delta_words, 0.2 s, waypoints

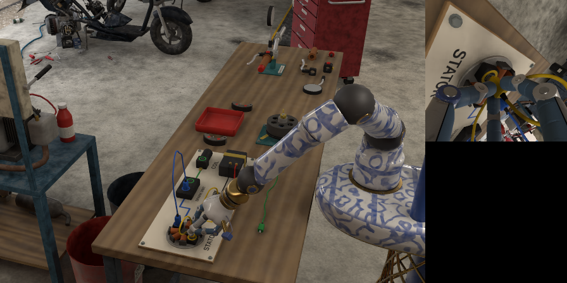R -46 951 1099, -60 79 13, -78 -61 14, 11, tips 0 -8 143, 15 6 146, -15 5 145. Base. Camera 1857, 0 51 86, 100 0 0

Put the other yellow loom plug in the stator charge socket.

R left 2 up 6 away 1 tipnear 1 tipright 6 open 1t500498500i500501499m499501499 B500500500
